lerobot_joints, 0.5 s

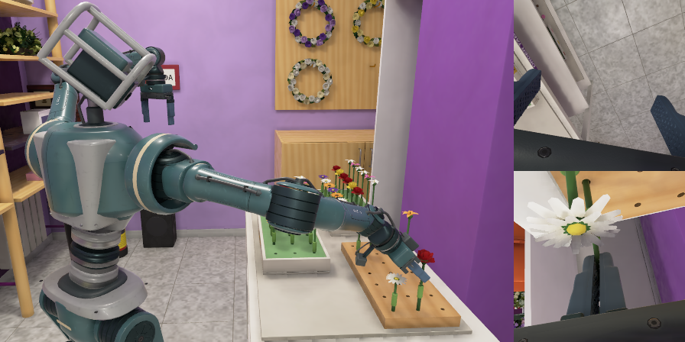R joints 95 95 -116 88 43 -46 75, 400 -713 141, 40 -58 -71, 81 58 -1, 4. L joints 140 39 -104 100 131 -102 60, 374 164 465, 0 0 -100, 0 100 0, 110. Torso joints 492. Base. Camera -521 -838 639, 80 54 -26, 55 -83 0
{"right_j1.pos": 94.8, "right_j2.pos": 95.1, "right_j3.pos": -116.3, "right_j4.pos": 88.2, "right_j5.pos": 42.9, "right_j6.pos": -46.0, "right_j7.pos": 74.5, "right_grip.pos": 3, "left_j1.pos": 140.3, "left_j2.pos": 39.0, "left_j3.pos": -104.4, "left_j4.pos": 99.9, "left_j5.pos": 131.0, "left_j6.pos": -101.7, "left_j7.pos": 60.2, "left_grip.pos": 100, "t1.pos": 492.3, "forward.pos": 0.0, "left.pos": 0.0, "turn_left.pos": 0.0}

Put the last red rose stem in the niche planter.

{"right_j1.pos": 97.3, "right_j2.pos": 97.4, "right_j3.pos": -107.2, "right_j4.pos": 101.3, "right_j5.pos": 43.4, "right_j6.pos": -62.0, "right_j7.pos": 73.4, "right_grip.pos": 0, "left_j1.pos": 140.2, "left_j2.pos": 39.0, "left_j3.pos": -104.4, "left_j4.pos": 99.8, "left_j5.pos": 130.9, "left_j6.pos": -101.7, "left_j7.pos": 60.2, "left_grip.pos": 100, "t1.pos": 492.3, "forward.pos": -0.1, "left.pos": 0.0, "turn_left.pos": 0.0}
